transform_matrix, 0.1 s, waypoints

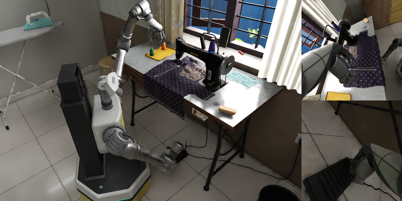R 588 157 64, 17 10 -98, 52 84 17, 0, tips 23 48 87, 19 50 134, 6 47 80, -11 44 71. L 425 333 1010, -8 5 -100, -85 52 10, 50, tips 13 -18 134, 26 -83 135, 7 -84 135, -11 -43 71. Base. Camera 166 -1117 1607, 11 79 -60, 98 -17 -5
right matrix: -0.837 0.520 0.166 0.588 0.539 0.837 0.096 0.157 -0.089 0.170 -0.981 0.064; gripper: 0.000; thumb: 0.023 0.048 0.087; index: 0.019 0.050 0.134; middle: 0.006 0.047 0.080; ring: -0.011 0.044 0.071
left matrix: -0.521 -0.850 -0.084 0.425 -0.854 0.518 0.050 0.333 0.001 0.098 -0.995 1.010; gripper: 0.050; thumb: 0.013 -0.018 0.134; index: 0.026 -0.083 0.135; middle: 0.007 -0.084 0.135; ring: -0.011 -0.043 0.071
base: 0.000 0.000 0.000

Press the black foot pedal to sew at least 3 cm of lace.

right matrix: -0.839 0.516 0.173 0.588 0.536 0.838 0.099 0.157 -0.094 0.176 -0.980 0.042; thumb: 0.023 0.048 0.088; index: 0.018 0.052 0.135; ring: -0.011 0.044 0.072
left matrix: -0.532 -0.843 -0.078 0.425 -0.847 0.530 0.052 0.333 -0.002 0.094 -0.996 1.009; thumb: 0.014 -0.017 0.134; index: 0.025 -0.083 0.135
base: 0.000 0.000 0.001
